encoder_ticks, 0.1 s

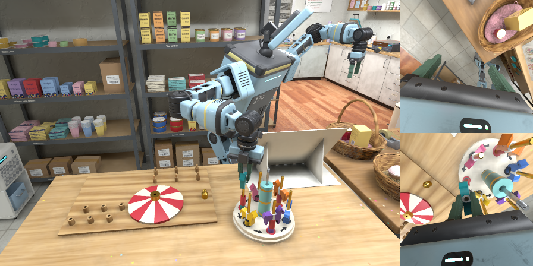R joints -40 88 64 100 -91 91 -100, 383 -568 182, -1 0 -100, 95 32 -1, 18. L joints 8 124 25 102 123 -89 24, 422 418 380, 0 0 -100, 0 -100 0, 110. Torso joints 437. Base. Camera 808 -1224 727, -63 64 -44, 72 69 -2
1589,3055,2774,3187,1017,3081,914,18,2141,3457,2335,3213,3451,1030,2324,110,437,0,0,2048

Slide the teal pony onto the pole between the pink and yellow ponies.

1587,3055,2769,3187,1016,3074,914,0,2141,3457,2335,3213,3451,1030,2324,110,437,0,0,2048
